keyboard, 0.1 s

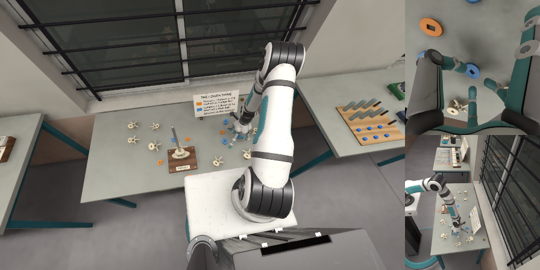R 237 953 523, 0 100 0, 95 0 -30, 46, tips 0 -30 134, 112 -36 130, 19 26 135, -19 26 135, -112 -37 130. Base. Camera 981, 0 88 48, 100 0 0

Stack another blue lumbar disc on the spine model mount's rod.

> a1 f5 x3 thumb 0 3 -1 index -2 1 2 middle -2 -2 0 ring 2 -3 0 little 2 0 2
